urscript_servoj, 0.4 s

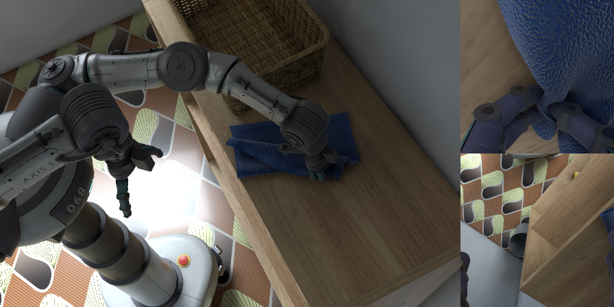R joints 156 -3 53 69 -17 -94 -40, 275 15 1259, 0 0 -100, 0 100 0, 83, tips 0 -50 96, 8 49 97, -8 49 97. L joints 104 20 51 45 -59 -64 -77, 503 209 1014, 22 -1 -97, 7 100 0, 0, tips 0 11 95, 8 1 96, -8 2 96. Torso joints 399. Camera 576 -184 1871, -27 40 -88, 93 33 -14
servoj([2.7264, -0.0606, 0.9333, 1.2031, -0.2964, -1.6331, -0.6899]) # right
rq_move(0) # right
set_thumb([0.000, -0.050, 0.096]) # right
set_index([0.008, 0.049, 0.097]) # right
set_middle([-0.008, 0.049, 0.097]) # right
servoj([1.8070, 0.3574, 0.8840, 0.7858, -1.0297, -1.1117, -1.3464]) # left
rq_move(255) # left
set_thumb([0.000, 0.011, 0.095]) # left
set_index([0.008, 0.001, 0.096]) # left
set_middle([-0.008, 0.002, 0.096]) # left
set_torso([0.399])

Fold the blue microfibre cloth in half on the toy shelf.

servoj([1.8376, 0.3884, 0.8783, 0.8314, -1.0305, -1.1149, -1.3426]) # left
set_thumb([0.000, -0.018, 0.074]) # left
set_index([0.008, 0.022, 0.080]) # left
set_middle([-0.008, 0.024, 0.079]) # left
